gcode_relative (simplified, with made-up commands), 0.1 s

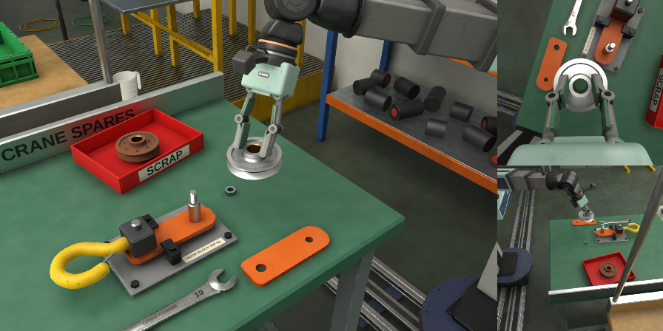R 684 -292 167, 43 18 -88, 38 -92 0, 34. Base. Camera 1075 203 581, -49 -64 -59, -79 61 0

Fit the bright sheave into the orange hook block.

G91 G1 X20.2 Y-7.4 Z-0.1 A0.5 B-0.7 C-4.4 S24.7
